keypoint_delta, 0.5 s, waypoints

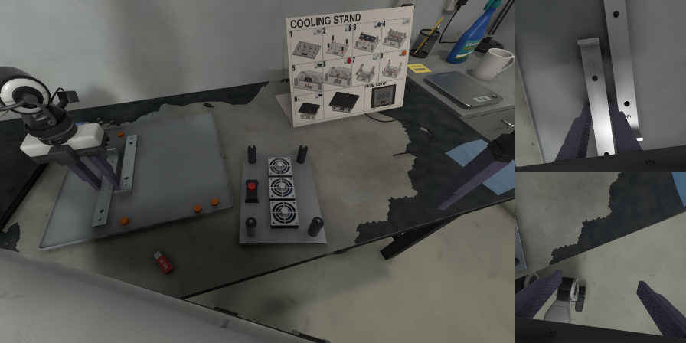R 366 300 162, 0 100 0, 97 0 -25, 128. L -386 450 320, 0 100 1, 97 0 25, 31. Base. Head 15 52. Camera 468, 0 78 62, 100 0 0

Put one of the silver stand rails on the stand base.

R500500500 L500480501470500490530500506 B499500501 E500500
